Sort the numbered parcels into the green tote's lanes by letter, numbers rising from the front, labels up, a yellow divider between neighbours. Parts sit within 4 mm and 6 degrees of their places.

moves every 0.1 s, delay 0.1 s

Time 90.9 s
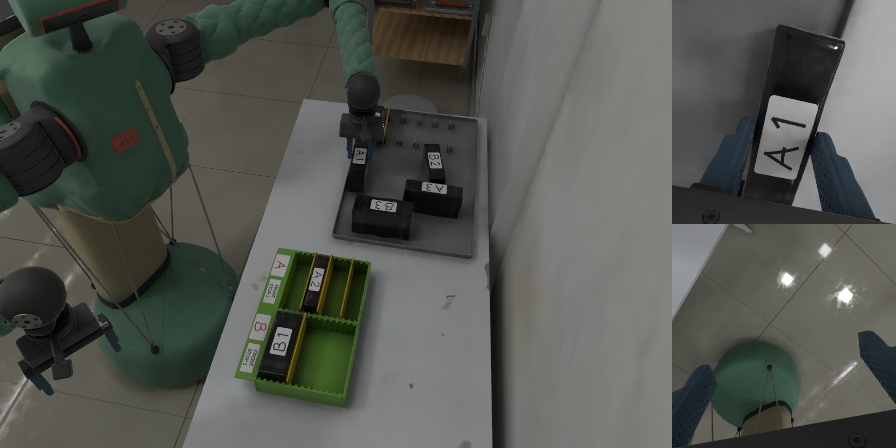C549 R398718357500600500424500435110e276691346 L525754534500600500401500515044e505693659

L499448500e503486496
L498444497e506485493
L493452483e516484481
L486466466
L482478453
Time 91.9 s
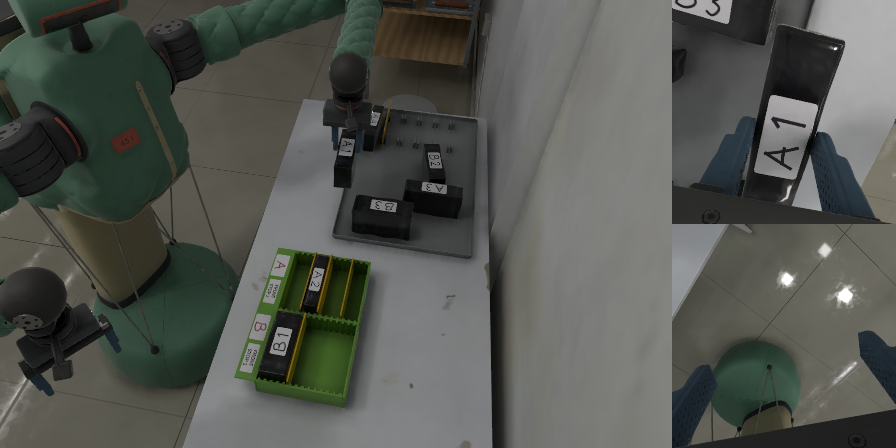C549 R398718357500600501424500435110e276691346 L513725505500600500401500516044e524680631

L479499447499501500500e523496437
L479498447499501500500e520495437
L478500447e517495437
L478498447499501500500e513495435
L478498446e510495434
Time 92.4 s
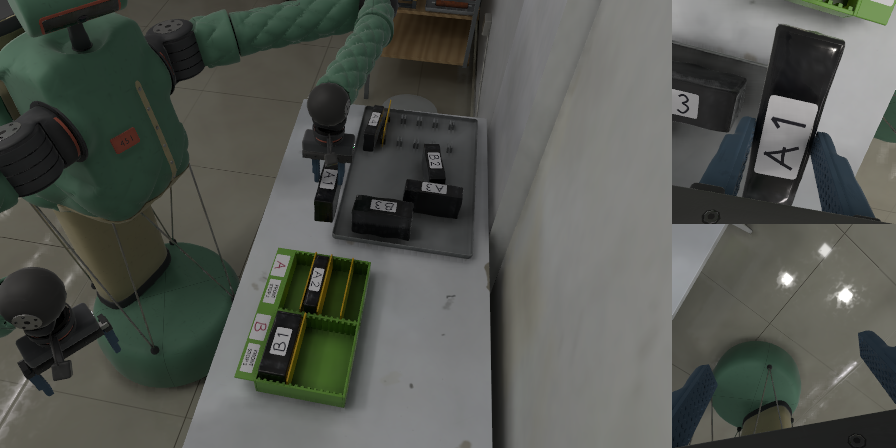C549 R398718357500600501424500435110e276691347 L502725477500600501401500517044e535677599

L479499447499501500500
L479501447500501500500
L479504448
L480510450499501500500e499505440
L482516456e497506448
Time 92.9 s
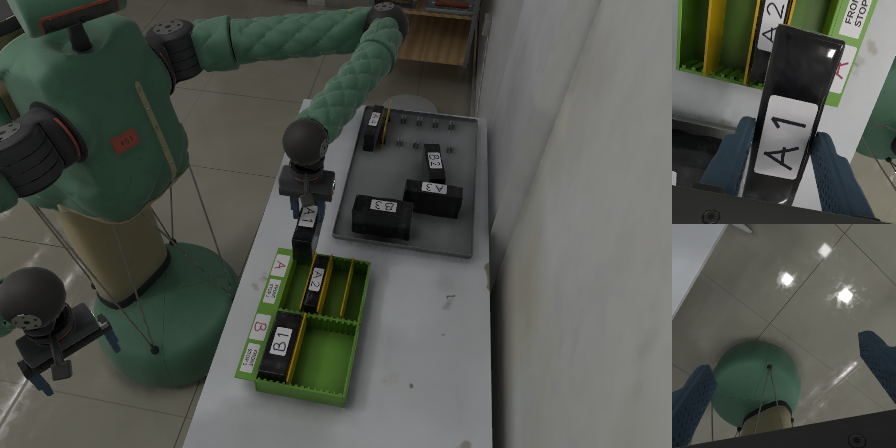C549 R398718357500600501424500435110e276691346 L491726449500600501402500519044e538675566

L487520469499501500500
L491522481
L497517493
L499510499
hold
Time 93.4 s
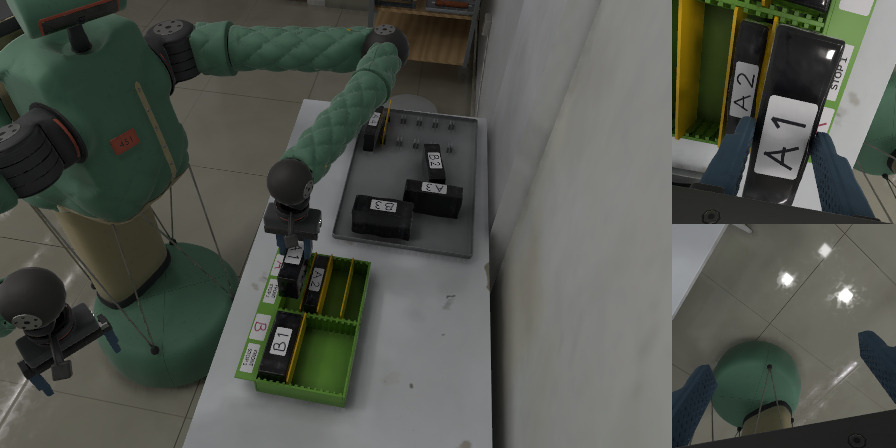C549 R398718357500600501424500435110e276691346 L485736434500600500402500520044e537679549

hold
hold
hold
hold
L500498503
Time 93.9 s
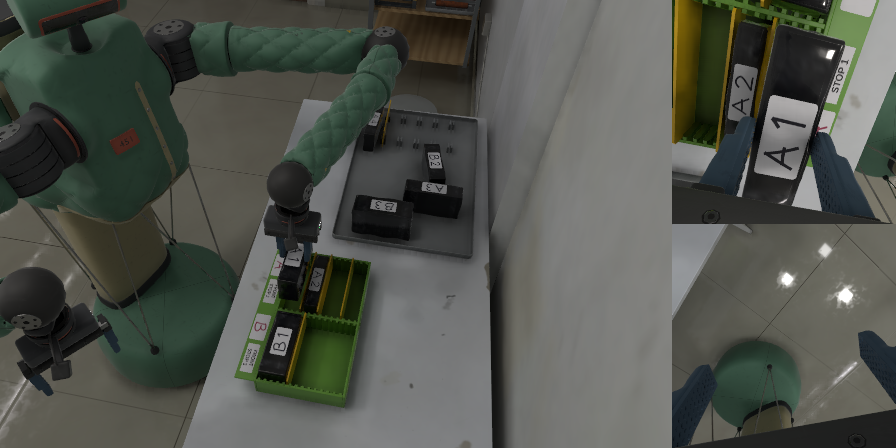C549 R398718357500600501424500435110e276691346 L485737434500600500402500520044e537680549

hold
hold
hold
L500504501
L500509502
L500511502
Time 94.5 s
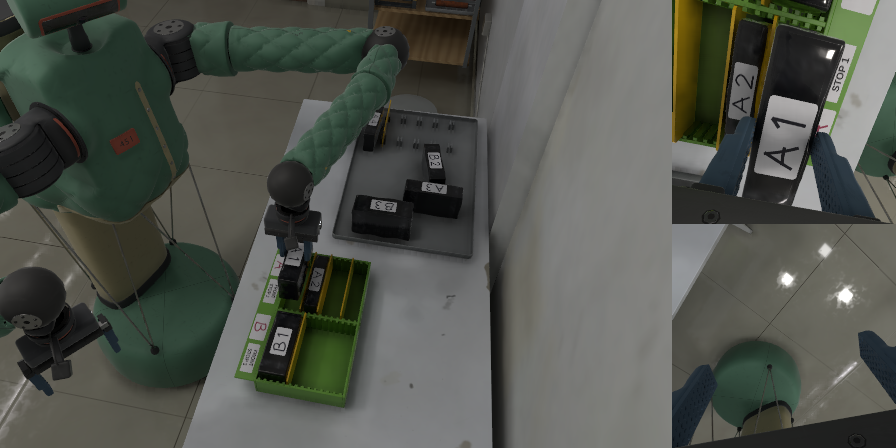C549 R398718357500600501424500435110e276691346 L485738434500600500402500520044e537680549

L500510501
L500513501
L500518501
L500524501
L499527502e500514496
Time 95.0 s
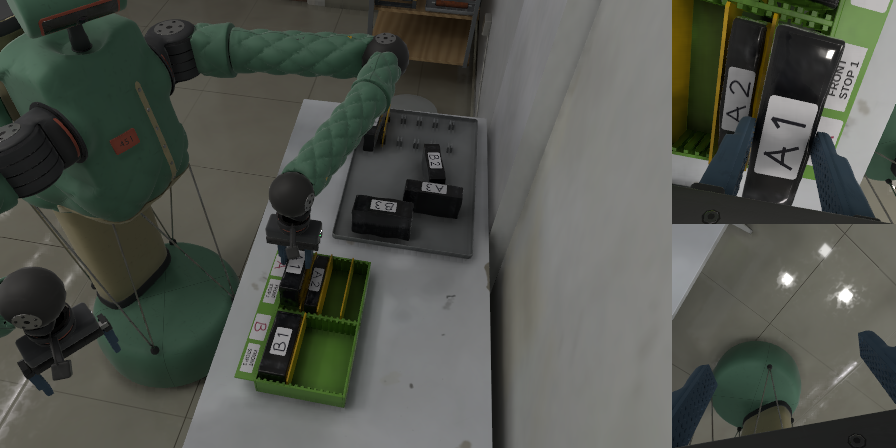C549 R398718357500600501424500435110e276691346 L485745434500600500402500520044e537685549

L499523502
L499515501
L500507501
hold
hold
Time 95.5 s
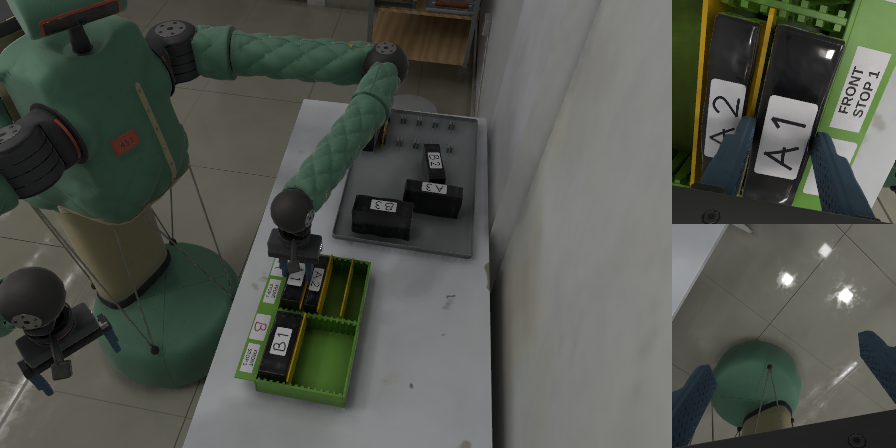C549 R398718357500600501424500435110e276692346 L485756434500600500402500520044e537690549

hold
L499499501500500500513
hold
hold
hold
L500497501
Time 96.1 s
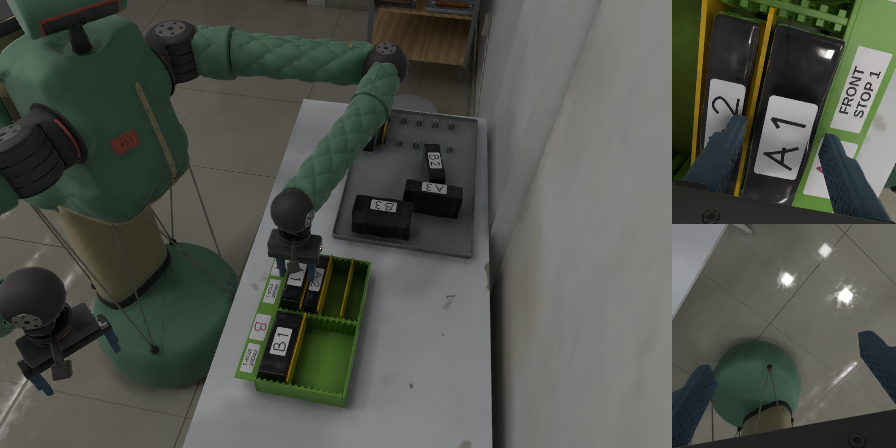C549 R398718357500600501424500435110e276692346 L485756434500600500402500520057e537690549

L500492501
L501484503
L503476511
L506472521500500500497
L512475536500500500497
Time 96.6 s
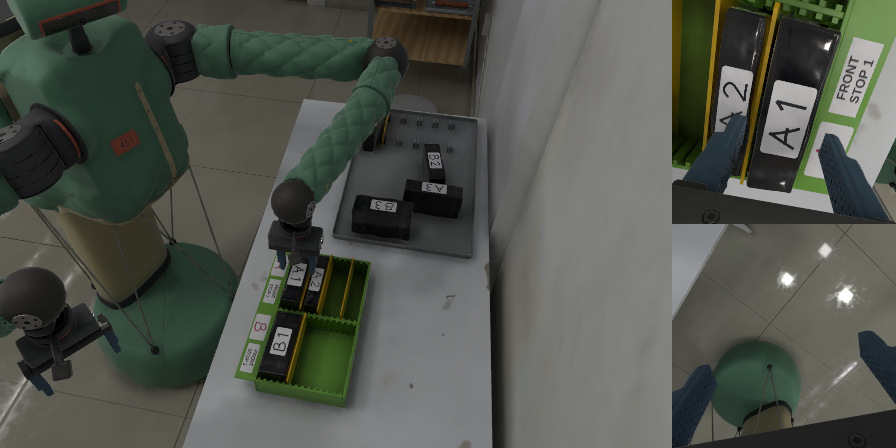C549 R398718357500600501424500435110e276692346 L486750437500600500402500520057e537687551

L516483547500501500500e503493547
L518491554e501495554
L519495555
L519498555500501500500
L519497554500501500497
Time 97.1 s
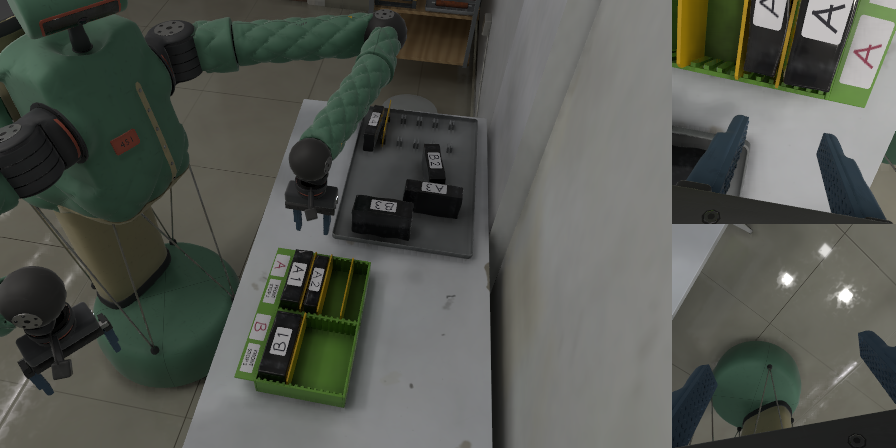C549 R398718357500600500424500435110e276692346 L495744461500600499402500521054e538684577

L518499554e491503558
L518499554e488501558
L519499555e485503559
Re504500498 L519499555501501500497e482505558
L519499555e479504557
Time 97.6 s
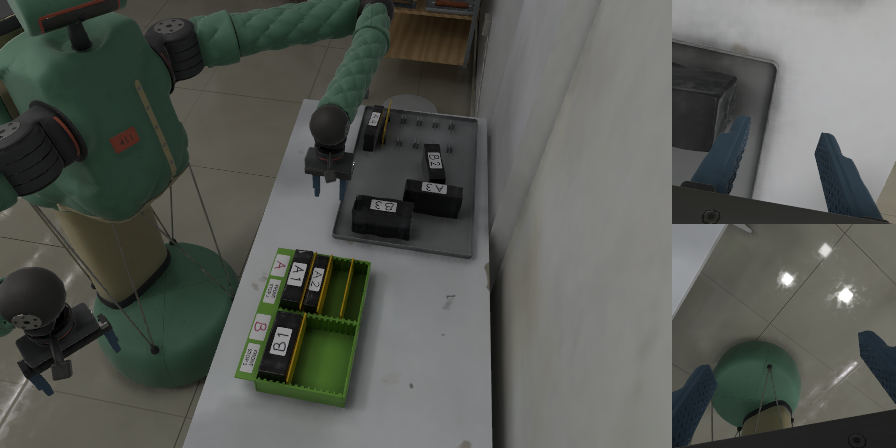C549 R398718357500600501424500435110e276691347 L505743489500600499402500522048e533685609

L519500555e476505556
L519497554500501500500e473504555
L518499554e471506552
Re505501497 L518499555e468505551
L519499555500500500496e466504547
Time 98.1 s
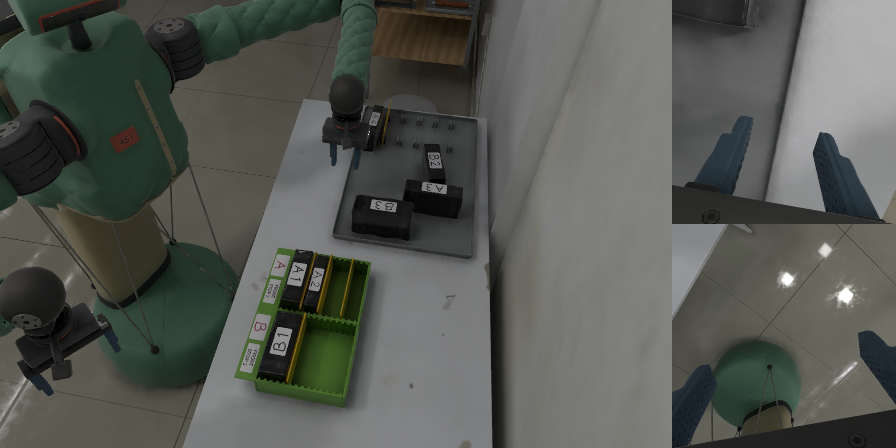C549 R398718357500600501424500435110e276690347 L515743516500600499403500524048e519687640

L519500555e464507546
L519498554501501500495e464503543
L519500556
L519500555
L518499554500501499500
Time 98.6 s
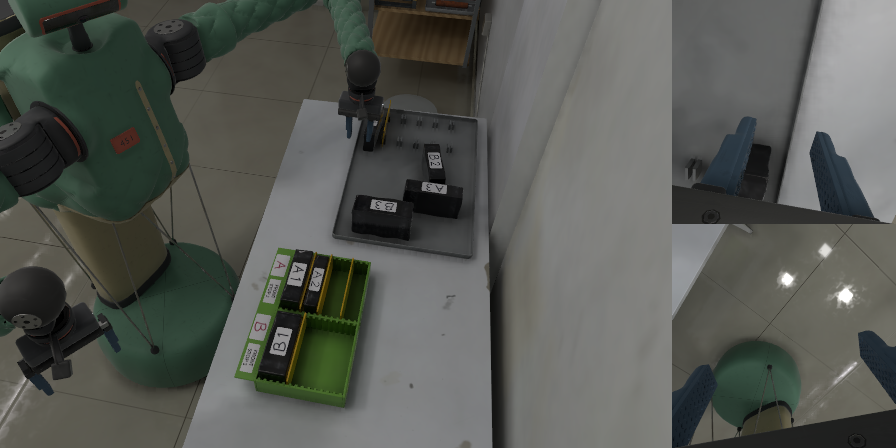C549 R398718357500600500424500435110e276691346 L525743544499600500403499525043e499689665

L518501553500501499497
L518504552
L517507548
L513510539
L508512527
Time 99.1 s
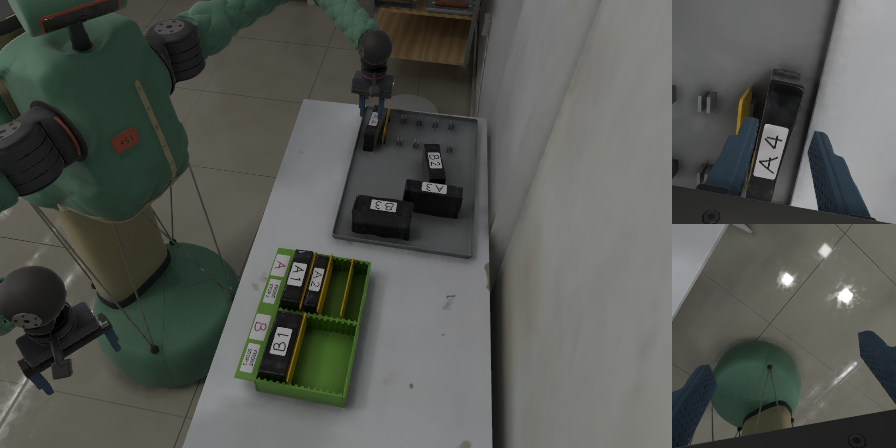C549 R398718357500600500424500435110e276691346 L535746570500600499403500525040e479692682

L504511514
L502508505
hold
L499500500
hold
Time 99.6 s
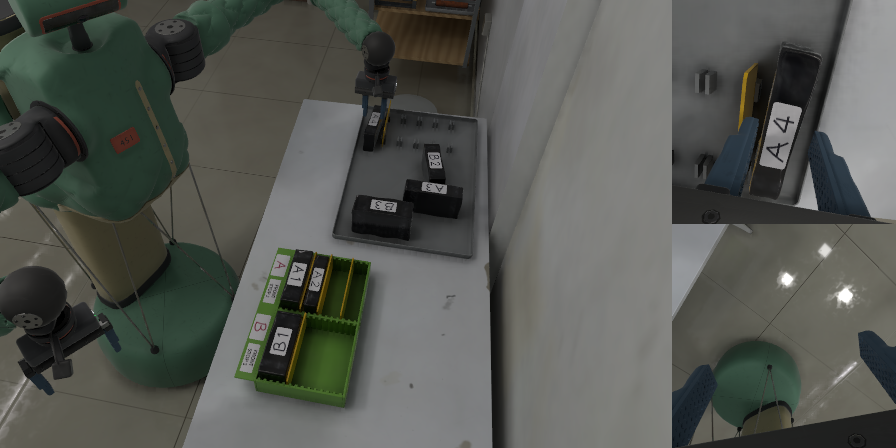C549 R398718357500600500424500435110e276691346 L536750575500600500403500525040e474693685

hold
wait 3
L499499499
hold
hold
hold
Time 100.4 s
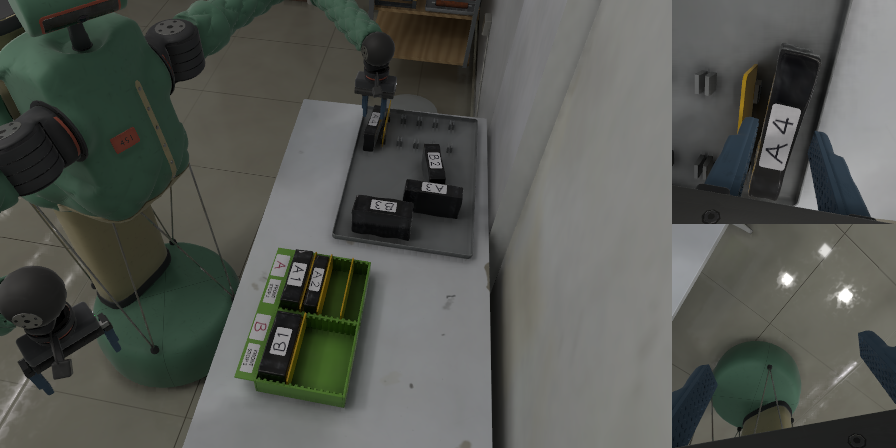C549 R398718357500600500424500435110e276691346 L536750575500600500403500525040e474693685

L500505501500501500500
L500512501
L500516500
L500514500
L499509500
hold
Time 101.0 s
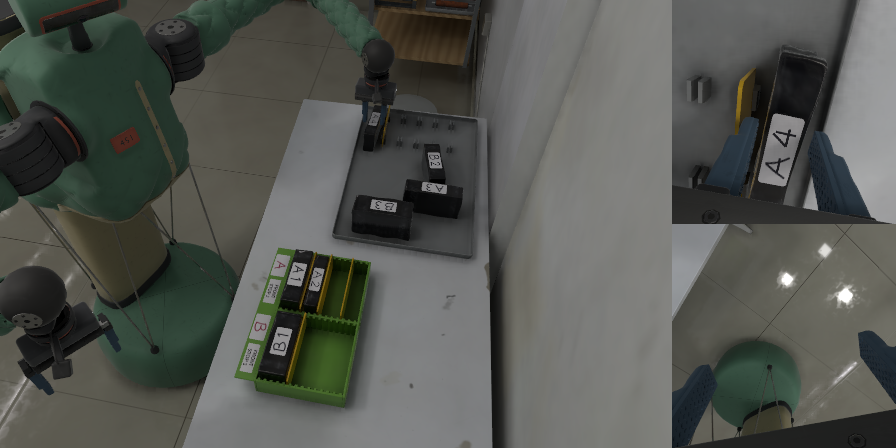C549 R398718357500600500424500435110e276691346 L537756575500600500404500526040e475693685

L499499500
L500498501500500500480
hold
hold
hold
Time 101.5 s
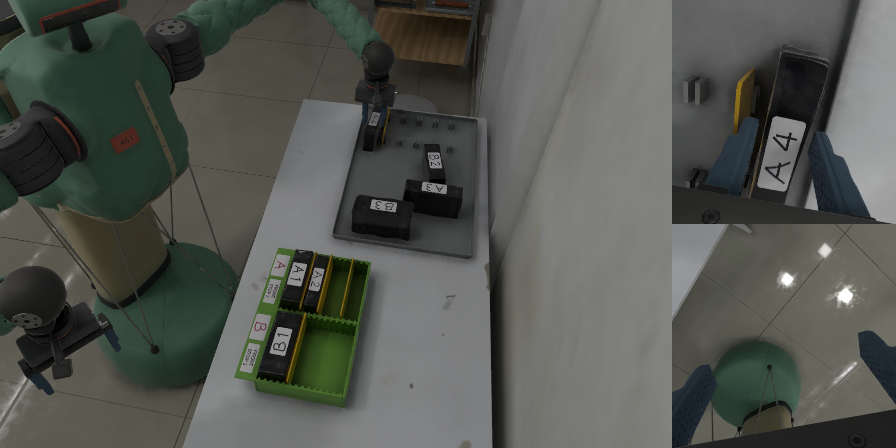C549 R398718357500600500424500435110e276691346 L537757575500600500404500526036e475693685

L499498500500500500490
L499491500500500500490
L499483500500500500490
L499470500
L499459500
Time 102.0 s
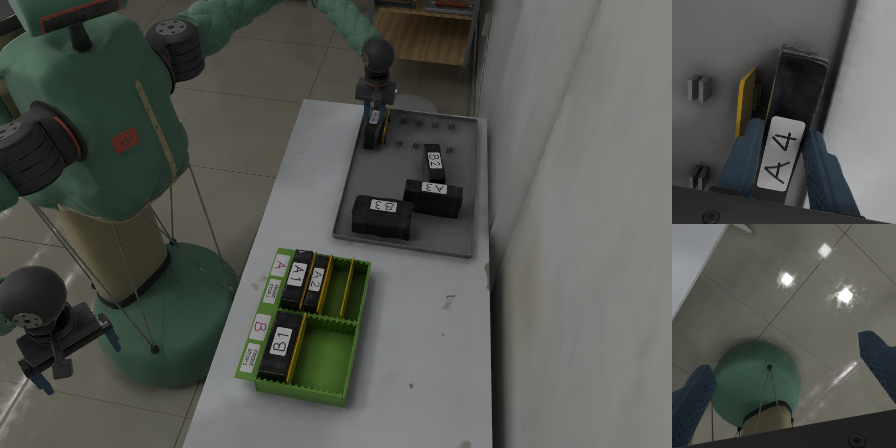C549 R398718357500600500424500435110e276691346 L537754575500600500404500526031e475693685

L499450495
L498448486
L495458469
L494473454e540492471
L493485444500499500500e547489463
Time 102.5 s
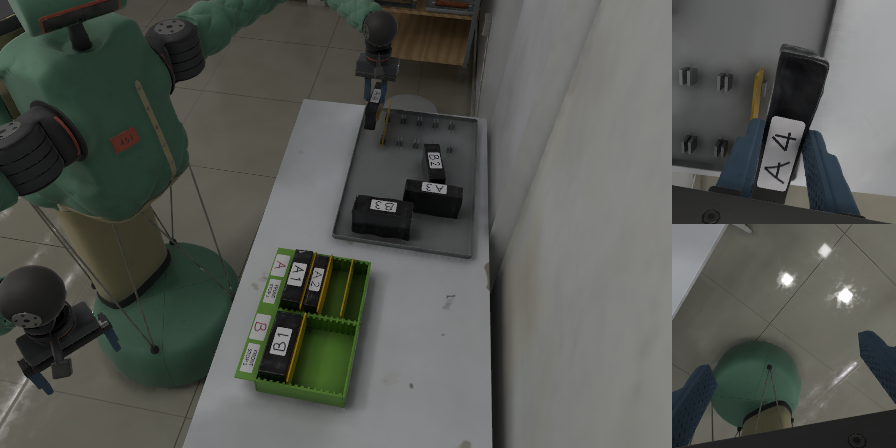C549 R398718357500600500424500435110e276691346 L536732569500600500403500526031e480691681

L493491442e547489460
L492496441e547490456
L492497442e545491454
L492498443500499500500e543491452
L492499442e542493449
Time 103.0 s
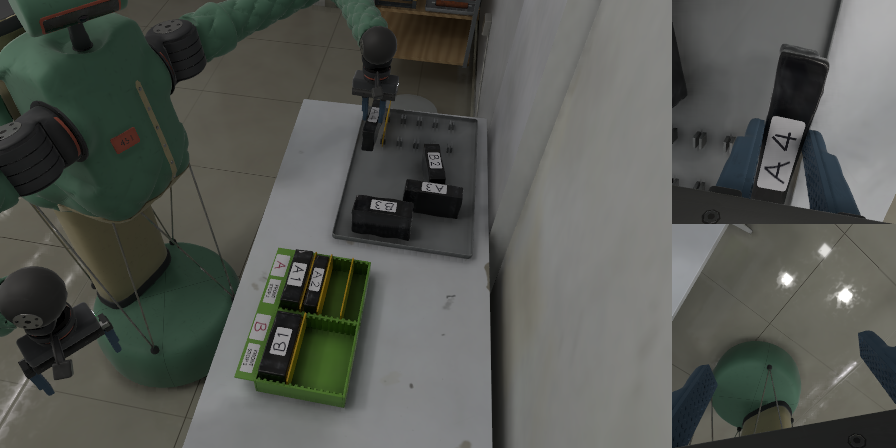C549 R399718357500600500424500435110e276691346 L533728539500600500403500525031e503686661

L492499441e540492446
L492499441499499500500e537494444
L492498443e533494444
L492498442e531494442
L493498443e528495440
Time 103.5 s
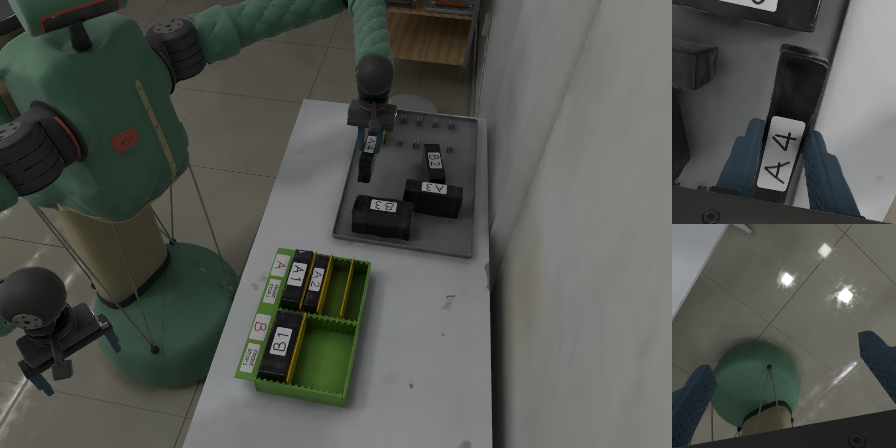C549 R398718357500600500424500435110e276691346 L529728509499600500403499523031e522682635

L493498443e525496440
L493499443500499499500e522495440
L492499442e520497437
L492498442499499500500e516497437
L493498443499499500500e513498440
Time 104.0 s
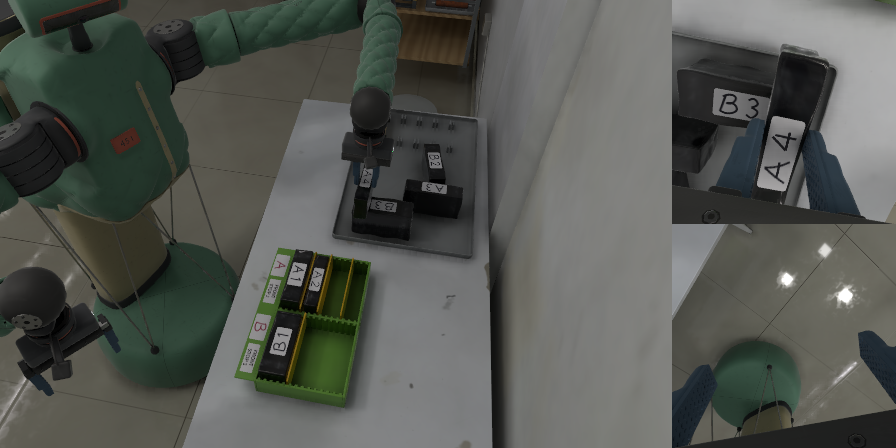C549 R398718357500600501424500435110e276691347 L525728479500600501403500522031e534679604

L493499445e510500439
L493498444e507499438
L493500442499499500500e504499436
L493501443e501499438
L493503446
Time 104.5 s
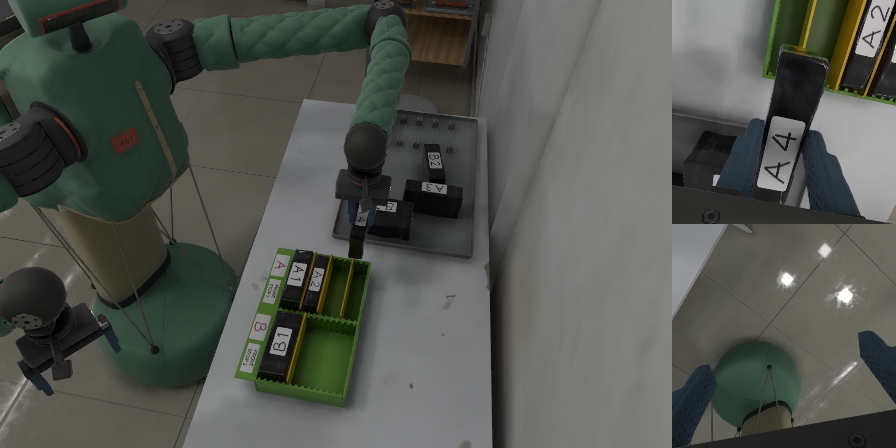C549 R398718357500600500424500435110e276691347 L521729448500600500402499521031e538677573

L493507450
L495512461500499499500
L497514474
L499512487
L500508496499500500500
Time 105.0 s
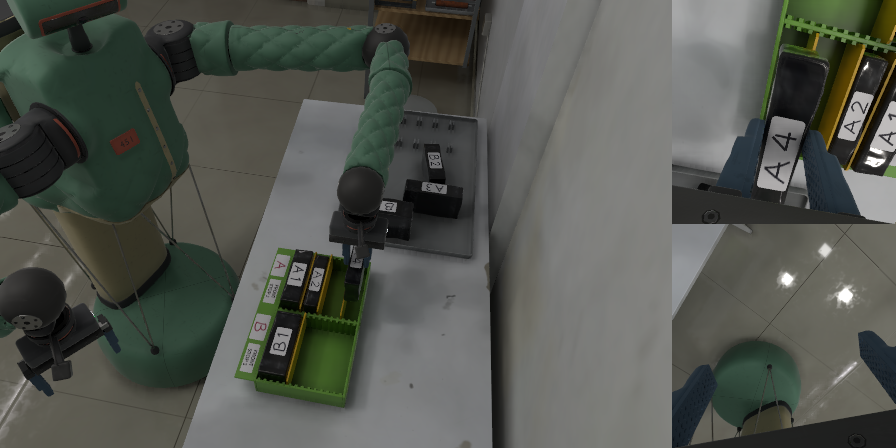C549 R398718357500600501424500435110e276691346 L518734425500600501402500520031e537679550

hold
hold
L499498501
hold
hold
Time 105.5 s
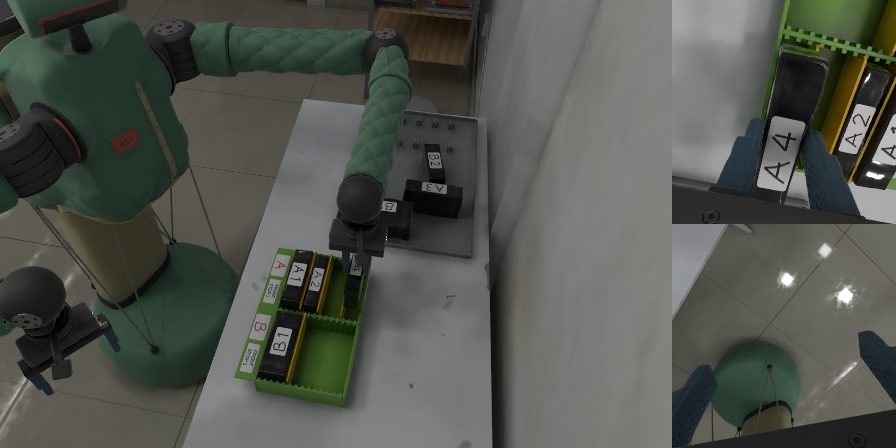C549 R398718357500600500424500435110e276691346 L518736423500600500402500520031e537681549

hold
L500498503
hold
hold
hold
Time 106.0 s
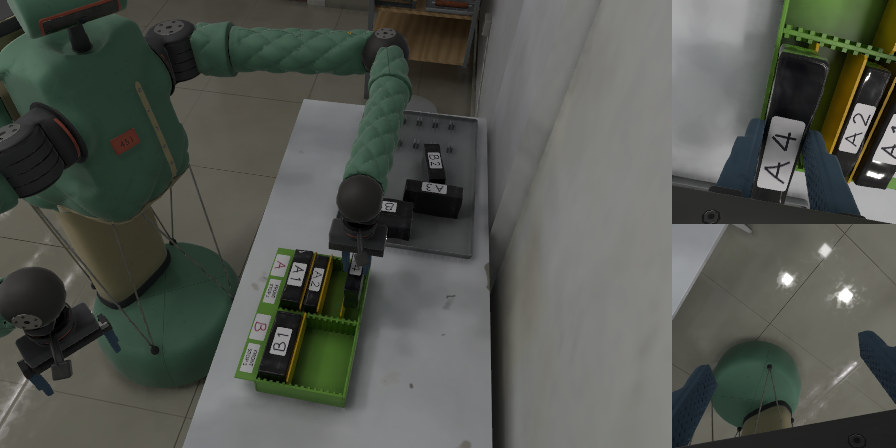C549 R398718357500600501424500435110e276691346 L518736424500600500402500520031e537681549

L500503502
L500508502e500505497
L499512502e500507496
L499511501e500508496
L499510501e500509496
L500509501e500509496
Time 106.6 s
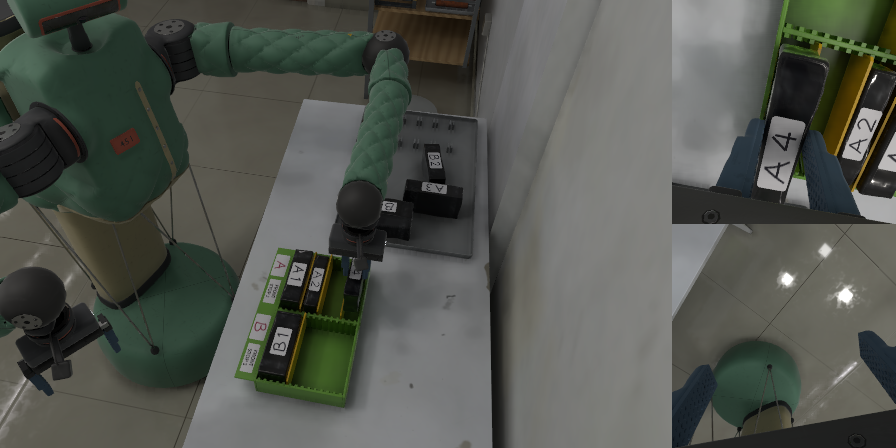C549 R398718357500600501424500435110e276691346 L518741424500600500402500520031e537683549

L500513501e500511496
L500519502e500512496
L499523502e500515496
L499523501e500515495
Re504499498 L499519501e499513494
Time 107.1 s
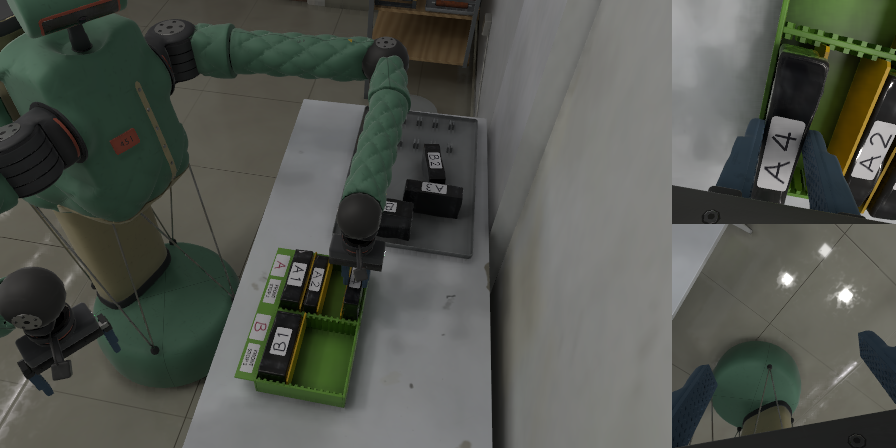C549 R398718357500600501424500435110e276691346 L518750424500600500402500520031e537687549

L500513501e500509495
Re505504497 Le499507495
L500498501
hold
hold
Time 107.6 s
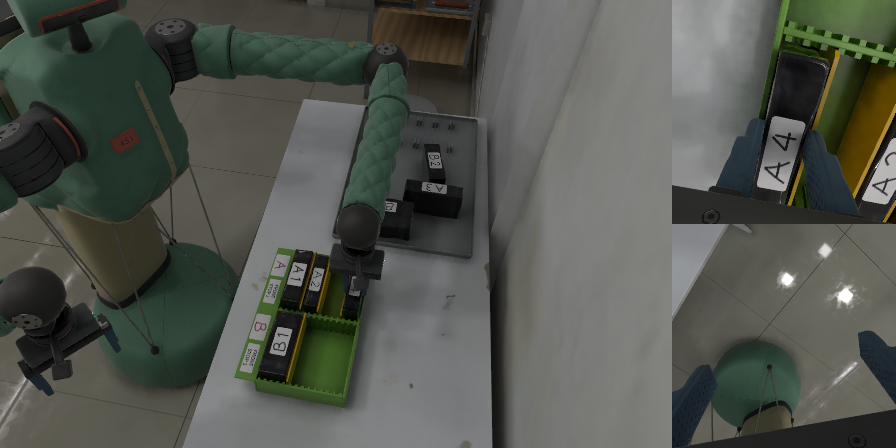C549 R398718357500600501424500435110e276691347 L518756424500600500402500520031e537690549

hold
L499499501500500500513
hold
L500498501
hold
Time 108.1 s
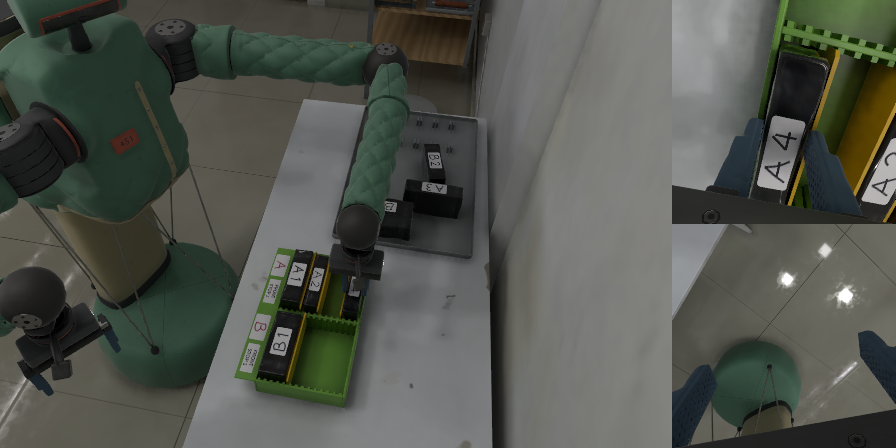C549 R398718357500600500424500435110e276691346 L518756424500600500402500520043e537690549

L500497501
L499492502
L500484504
L502476512
L504471523
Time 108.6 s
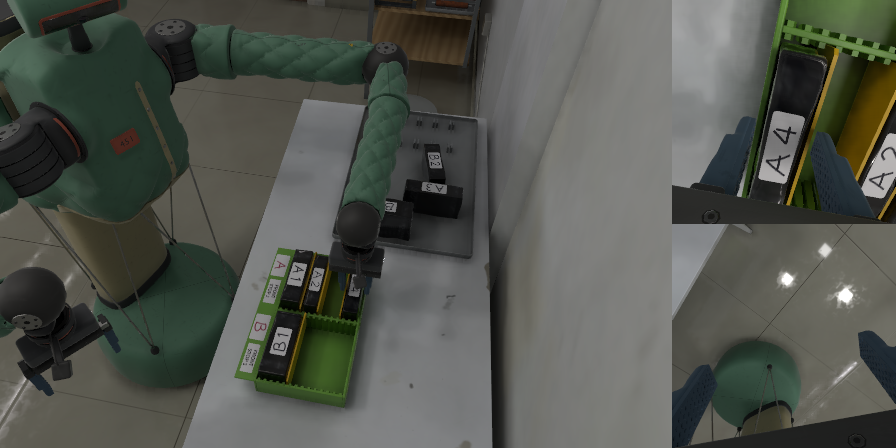C549 R398718357500600501424500435110e276691346 L518754424500600500402500520044e537689549

L506475539e503488534
L508482551500500500497e503493546
L510490557e501497550
Re504499498 L510495559e500502553
L510498557e497502551
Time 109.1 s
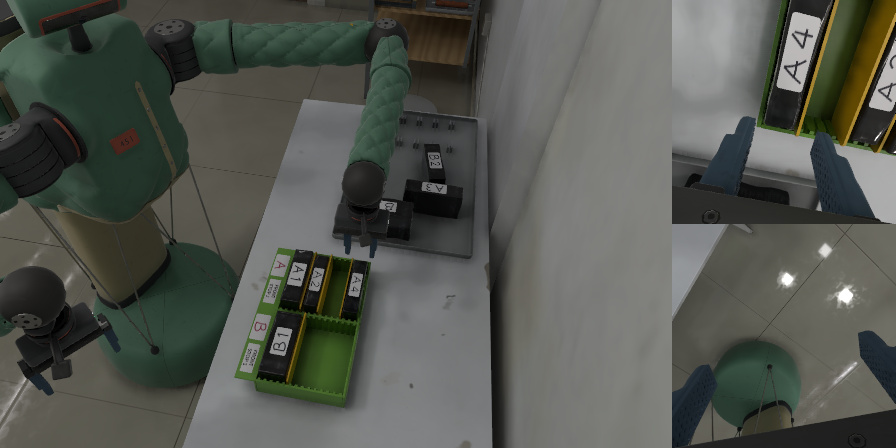C549 R398718357500600500424500435110e276691346 L522743444500600499402501520043e538684570

Re503495498 L510498558e495502553
L509501558e493506555
L510498558500500501497e490502555
L510500559
L510499558
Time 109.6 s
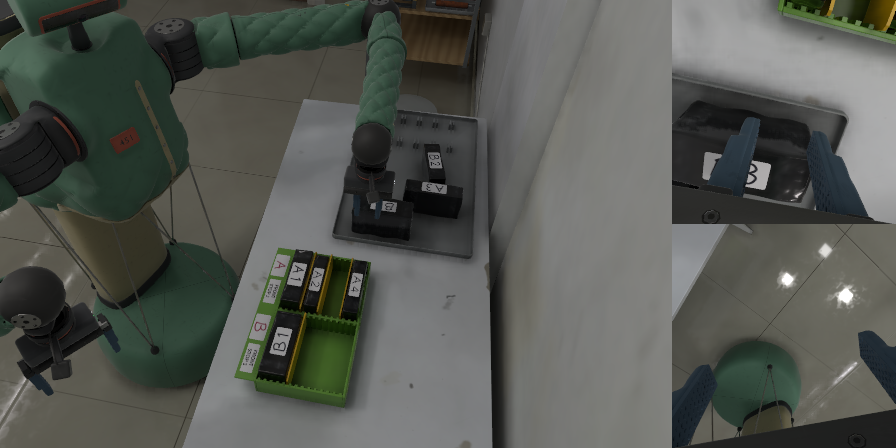C549 R398718357500600500424500435110e276691347 L527743473500600499402500520038e535684600

L510498557
L510499559e480504551
L510499558e478503549
L510499557500500500497e475502550
L509500557e473505548
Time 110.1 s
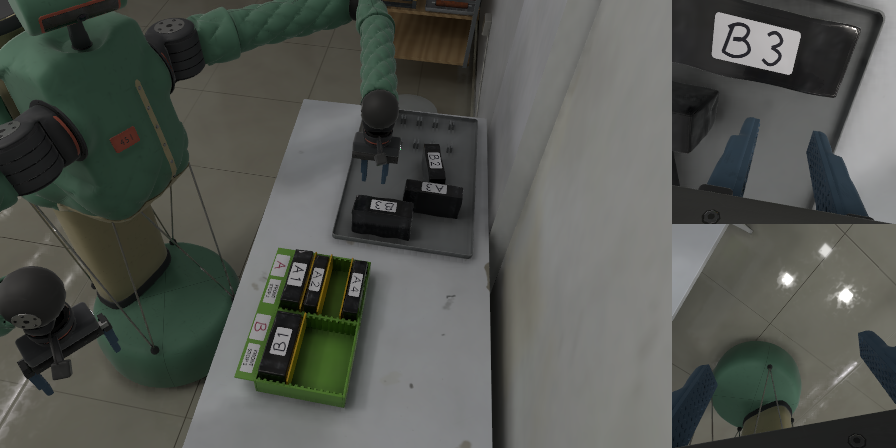C549 R398717357500600501424500435110e276690347 L533743503500600499402500520038e525686629

L510499558e471506546
L510498558e469503545
L510500559
L510499558
L510499558501499500496
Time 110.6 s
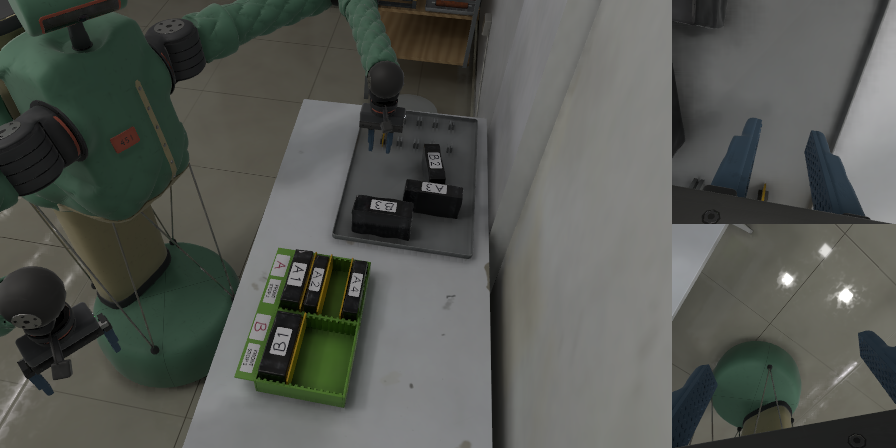C549 R398718357500600501424500435110e276691347 L538743532500600499402500520035e508688655

L509499557
L509499557
L510500557
L510502557
L509505554
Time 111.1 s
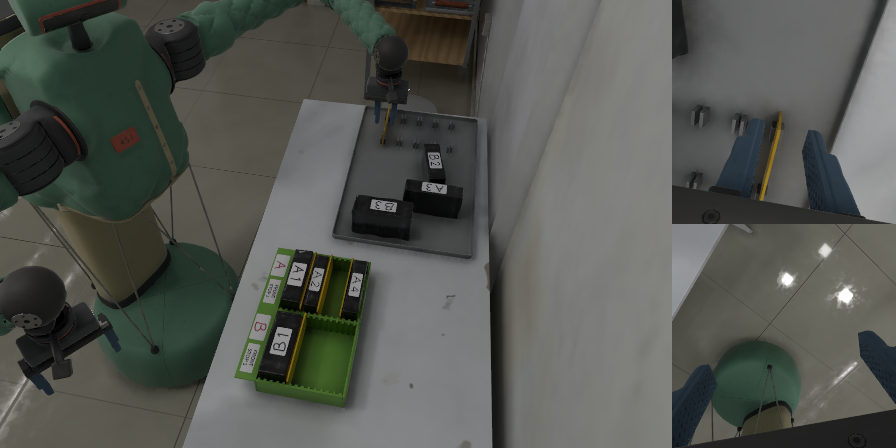C549 R398718357500600500424500435110e276691346 L543744562499600500402500519031e488691675

L508508551500500499497
L506512540500500499497
L504514528
L502512514
L501508505
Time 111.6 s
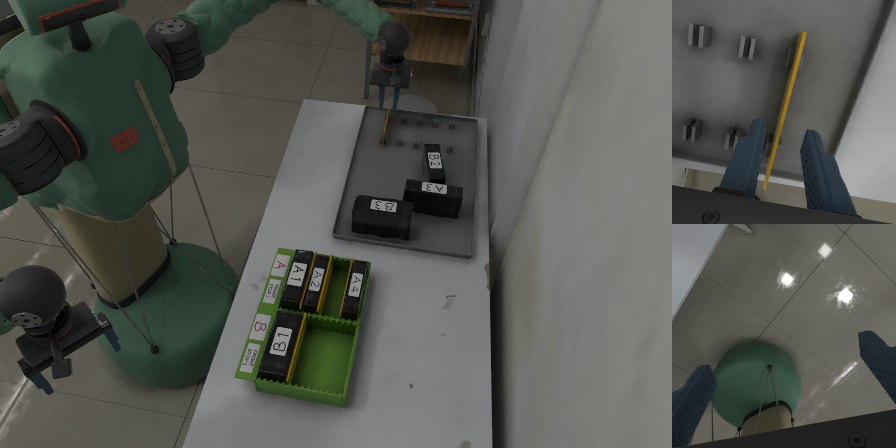C549 R398717357500600500424500435110e276691346 L547749584500600499402500519028e473692686

L500503501
L499500500
hold
hold
hold
